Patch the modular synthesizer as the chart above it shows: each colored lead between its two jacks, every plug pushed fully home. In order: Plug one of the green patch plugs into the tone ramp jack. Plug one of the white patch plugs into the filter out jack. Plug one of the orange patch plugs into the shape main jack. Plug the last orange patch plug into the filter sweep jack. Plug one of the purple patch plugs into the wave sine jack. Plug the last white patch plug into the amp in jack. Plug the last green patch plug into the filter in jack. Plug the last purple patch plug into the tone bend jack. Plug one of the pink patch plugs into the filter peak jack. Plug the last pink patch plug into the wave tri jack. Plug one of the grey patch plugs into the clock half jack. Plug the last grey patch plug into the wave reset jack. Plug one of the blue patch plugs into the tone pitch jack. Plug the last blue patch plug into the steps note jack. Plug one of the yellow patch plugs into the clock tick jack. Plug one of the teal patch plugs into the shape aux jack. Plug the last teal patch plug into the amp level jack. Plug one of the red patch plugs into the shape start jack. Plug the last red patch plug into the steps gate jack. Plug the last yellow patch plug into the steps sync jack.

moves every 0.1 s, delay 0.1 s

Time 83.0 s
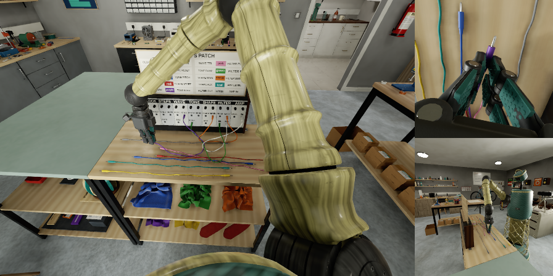C541 R434633406499600500538500593008e523502369 E463540

R546479517500535499500
R548481518500536499500e525478485
R548482518500537499500e525480486
R549483519500537499500
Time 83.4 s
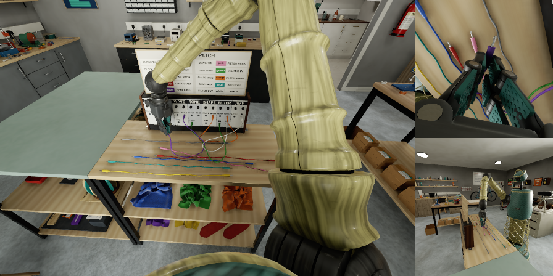C541 R455625414499600500580500560008e535492363 E463540

R549483519500536499500
R548484518500535500500
R547487519500532500500
R542494520500526499500e514495494
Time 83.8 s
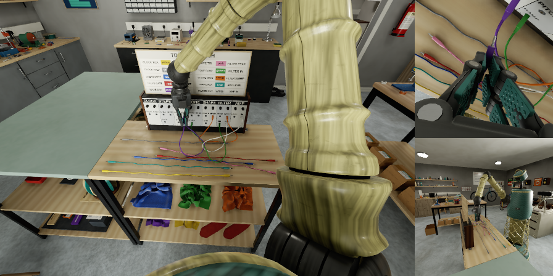C541 R475618422499600500599501513008e543485357 E463540

R533504519500517499500e511503502
R522515517500509499500e504509509
R512522515e497513513
R505520511500501500500
